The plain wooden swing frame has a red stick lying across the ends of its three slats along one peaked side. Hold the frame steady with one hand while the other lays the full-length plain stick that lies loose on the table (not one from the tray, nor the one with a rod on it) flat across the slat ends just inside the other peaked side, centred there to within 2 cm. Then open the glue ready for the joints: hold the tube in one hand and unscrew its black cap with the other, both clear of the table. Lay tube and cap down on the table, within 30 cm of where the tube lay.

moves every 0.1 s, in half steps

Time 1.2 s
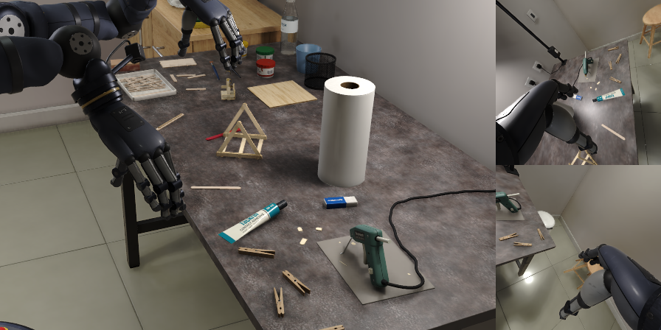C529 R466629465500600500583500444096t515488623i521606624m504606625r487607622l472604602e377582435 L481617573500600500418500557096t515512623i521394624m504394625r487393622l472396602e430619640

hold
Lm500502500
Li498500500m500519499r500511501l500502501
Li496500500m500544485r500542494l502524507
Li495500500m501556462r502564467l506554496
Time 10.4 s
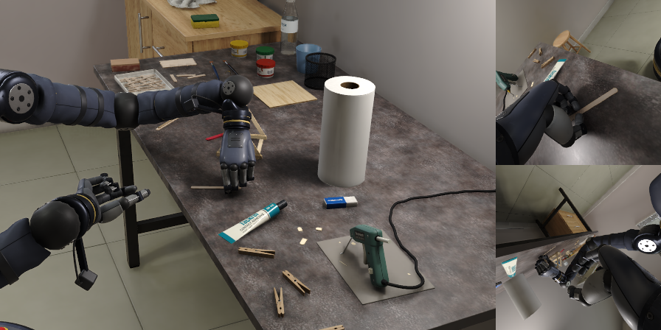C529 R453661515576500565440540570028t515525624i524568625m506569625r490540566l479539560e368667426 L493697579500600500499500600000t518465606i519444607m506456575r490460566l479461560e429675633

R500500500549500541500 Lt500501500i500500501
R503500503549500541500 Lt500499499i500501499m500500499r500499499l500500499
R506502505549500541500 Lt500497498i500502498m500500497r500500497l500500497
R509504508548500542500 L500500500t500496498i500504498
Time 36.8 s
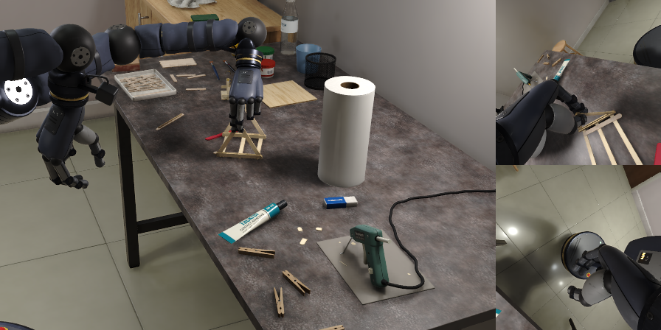C529 R436643505532585542434552445028t515525624i523568625m506568625r490540566l479539560e370585457 L498675614499600498511502599000t516462624i524450625m507449625r490457556l478458551e427636643

hold
hold
Lt502485495
Lt501493498i499502500m499503499
Lt500501500i500499500m500499500
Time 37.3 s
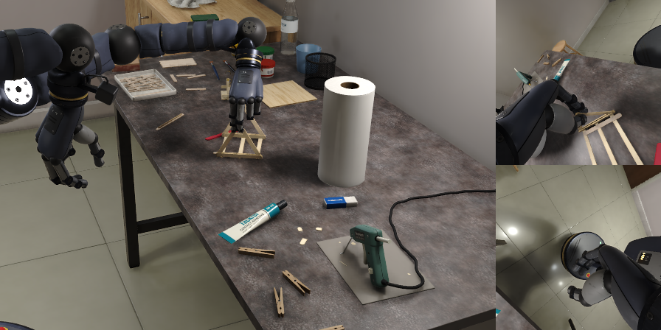C529 R435643505531585542434552445028t515525624i523568625m506568625r490540566l479539560e370585457 L498674614499600498511502599000t516463624i524450626m507448626r490457556l478458551e427636643

L500498500t500502500i500499501m500498500
Lt500503500i500498501m500497500
Lt500503500i500497500m500496500
Lt500508500i500488500m500490500r500502502l500501502
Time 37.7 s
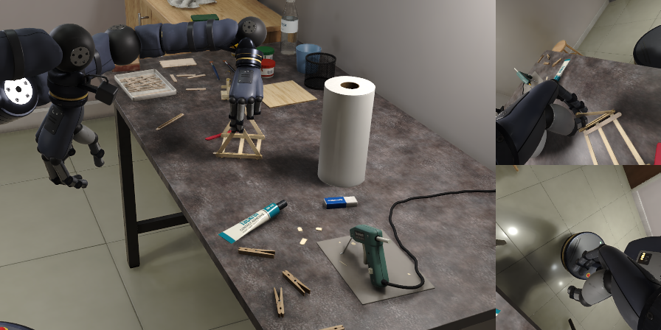C529 R435643505531585542434552445028t515525624i523568625m506568625r490540566l479539560e370585457 L498674614499600498511502599006t516466624i524447626m507444625r490457556l478458551e428636643

Lt500516500i501480500m500483500r500501504l500501503
Lt500522500i500478500m500478500r500503505l501503504
Lt499521500i499479499m500478500r500501506l501501505
Lt499512500i499485499
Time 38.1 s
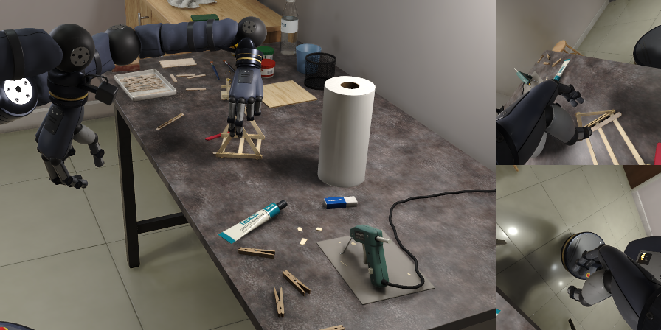C529 R435643505531585542434552445028t515525624i523568625m506568625r490540566l479539560e370585457 L498674614499600498511502599053t515489625i524422626m507420626r490460562l479461556e428636643

Lr500500504l500500503
hold
Lr500500502l500500502
Lm499500500r500500502
hold
L500498500
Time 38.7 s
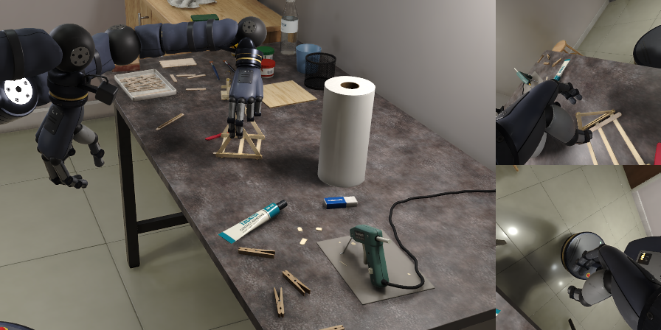C529 R435643505531585542434552445028t515525624i523568625m506568625r490540566l479539560e370585457 L498674614499600498511502599061t515491625i524416625m506416625r490460566l478461559e428636643

L500492500
L499482501
L499470499
L500460497
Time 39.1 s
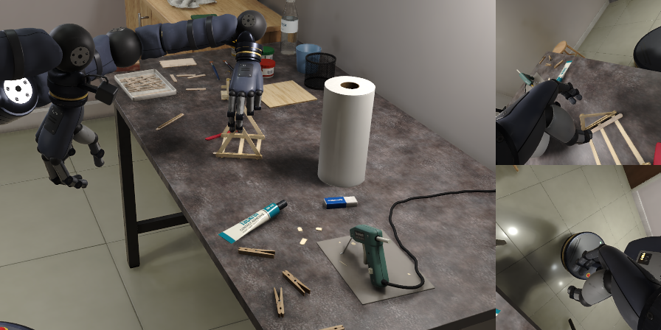C529 R435643505531585542434552445028t515525624i523568625m506568625r490540566l479539560e370585457 L498669614499600498511502599061t515491625i524416625m506416625r490460566l478461559e428637643

L502458486500496500500
L506466470500488500500
L510480446500480500500
L513496422500472500500
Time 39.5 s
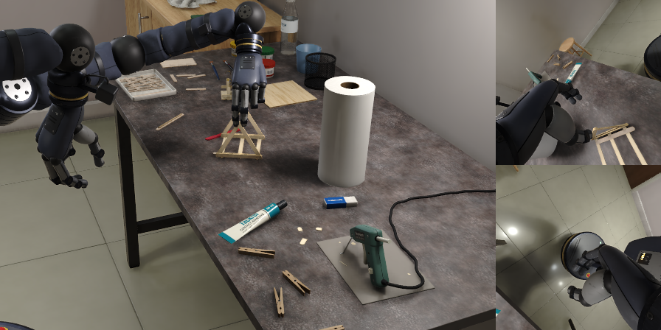C529 R435643505531585542434552445028t515525624i523568625m506568625r490540566l479539560e370585457 L499663606499600498499502600061t515491625i524416625m506416625r490460566l478461559e431641641

L518508405500466500500
L521512396500464500500
L524514393500462500500
L524516393500462500500
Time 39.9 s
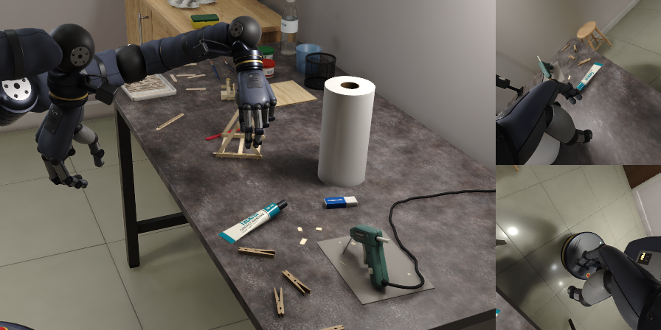C529 R435643505531585542434552445028t515525624i523568625m506568625r490540566l479539560e370585457 L504666583499600499472501596061t515491625i524416625m506416625r490460566l478461559e433646638

L521518396501462499500
L518520402500464497500
L516528410499468499500
L516536419500470500500
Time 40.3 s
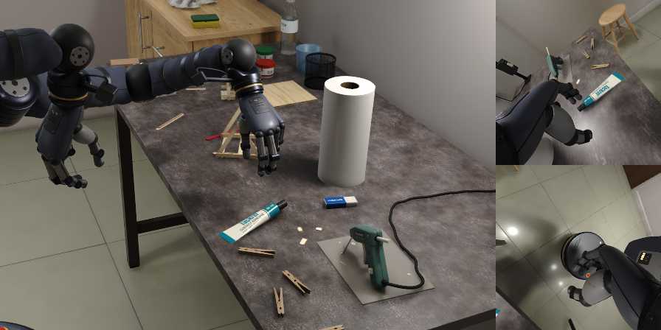C529 R435643505531585542434552445028t515525624i523568625m506568625r490540566l479539560e370585457 L507671565500600500451500587061t515491625i524416625m506416625r490460566l478461559e440655630

L515540426500474500500
L513540433500476500500
L510532446500480500500
L507522463500486497500
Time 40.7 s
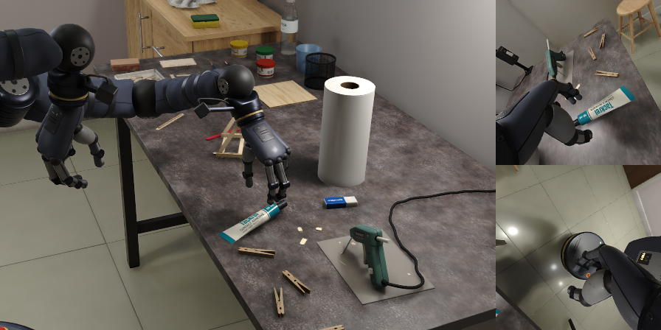C529 R435643504531585542434552445028t515525624i523568625m506568625r490540566l479539560e370585457 L510679549499600500435500576061t515491625i524416625m506416625r490460566l478461559e445661622

L502512480
L498504493500498500500
L499500499
hold
L500500500i500501500m500501500
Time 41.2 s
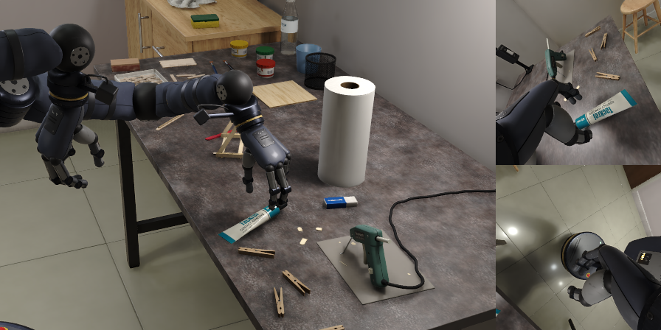C529 R435643505531585542434552445028t515525624i523568625m506568625r490540566l479539560e370585457 L511680548500600500433500574061t515491625i524416625m506416625r490460566l478461559e445662620

L500504500t500495500i500505500m500505500
L499510499
L497520497i500505500m500505500
L497530497t500496500i500505500m500505500
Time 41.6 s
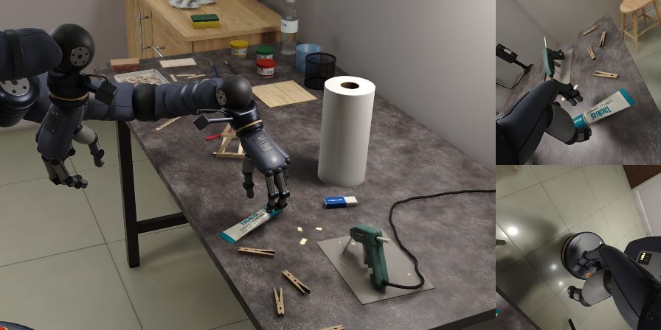C529 R435643505531585542434552445028t515525624i523568625m506568625r490540566l479539560e370585457 L510683547500600500433500575052t515487625i524421625m506420626r490460566l478461559e445663621

L497534497t500496500i500505500m500505500
L497534497t500496500i500505500m500505500
L497528497t500496500i500505500m500505500
L499520499t500496500i500505500m500505500
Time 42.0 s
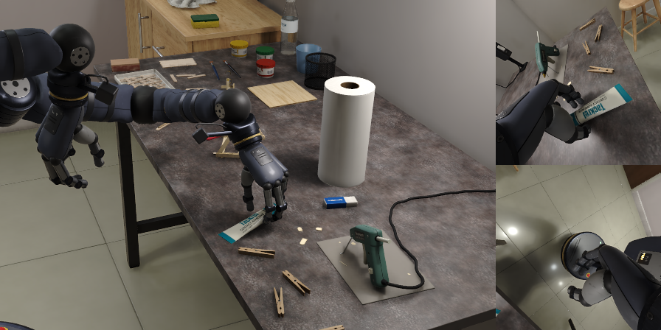C529 R435643505531585542434552445028t515525624i523568625m506568625r490540566l479539560e370585457 L510690547500600500433500575040t515482625i524427625m506427626r490460566l478461559e444665622

L500512500t500496500i500505500m500505500
Lt500495500i500505500m500505500
Lt500495500i500505500m500505500
L500500500t500495500i500505500m500505500
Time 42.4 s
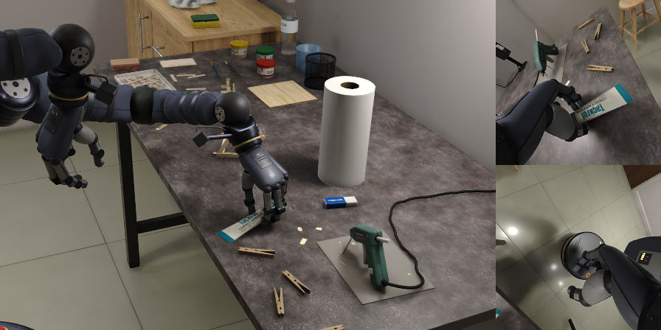C529 R435643505531585542434552445028t515525624i523568625m506568625r490540566l479539560e370585457 L510692547500600500433500574030t515477625i524433625m506433626r490460566l478461559e443666622

Lt500498500i499500500m500505500
Lt500496499i499501499m500501499
Lt501492498i499503499m500503498r500500498l501500499
Lt501489498i500505499r500500497l501500497
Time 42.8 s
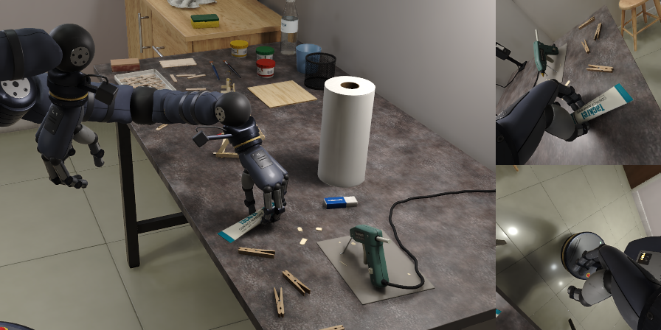C529 R435643505531585542434552445028t515525624i523568625m506568625r490540566l479539560e370585457 L510692547500600500433500574028t515476624i523433625m506434625r490460565l479461559e443666622

Lt501491498
Lt500491498m500504499r500500497
Lr500500497l501500498
Ll501500498
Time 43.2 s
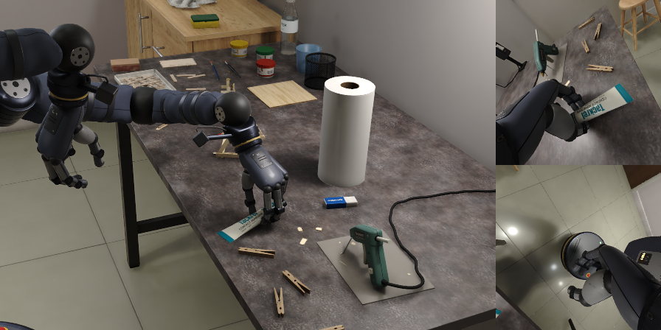C529 R435643505531585542434552445028t515525624i523568625m506568625r490540566l479539560e370585457 L510692547500600500433500574027t515476624i524434625m506434625r490460562l479461556e443666622

Lr500500497l500500498
L499494499r500500497l500500498
L499484499
L500468500r500499497l500499498
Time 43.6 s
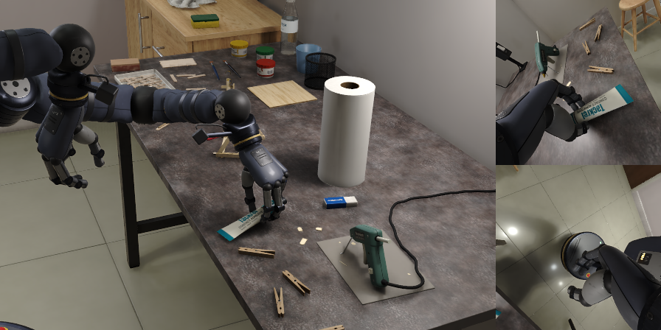C529 R435643505531585542434552445028t515525624i523568625m506568625r490540566l479539560e370585457 L510690547500600500433500574027t515476624i524434625m506434625r491460559l479460553e443665622

L497452500499502499500
L490446496501510493500
L478448491502520486500
L464454486502532477500r499499499l500499499
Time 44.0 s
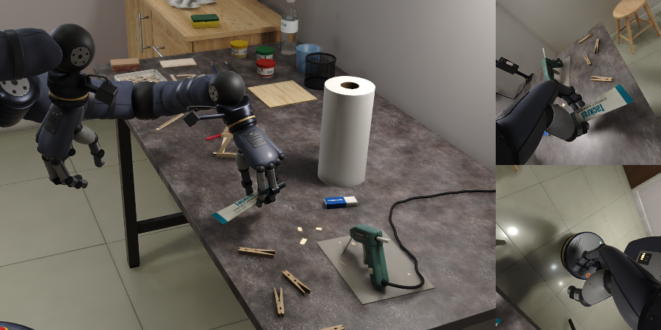C529 R435643505531585542434552445028t515525624i523568625m506568625r490540566l479539560e370585457 L507678545508600500442504581027t515476624i524434625m506434625r491459557l479459552e444662622

L450462483502544469500
L443466482502550463500e472470548
L443468479500552462500m500505498r500498499e472468545
L443470479502554463500
